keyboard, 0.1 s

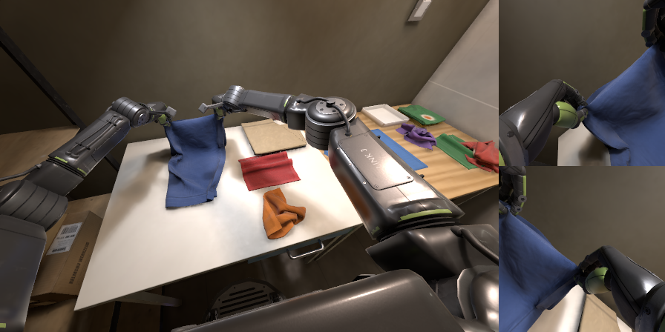R -130 398 642, -15 94 31, -44 -34 83, 0, tips 21 44 122, 22 60 126, 4 53 124, -13 51 122, -27 53 110. L -335 397 586, -3 94 34, 9 34 -94, 0, tips 16 -45 122, 21 -60 126, 4 -57 125, -13 -52 122, -28 -54 109. Base. Head -12 48. Camera 1383, 0 75 67, 100 0 0

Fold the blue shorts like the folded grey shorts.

R> a1 f5 w6 L> a1 f5 w7
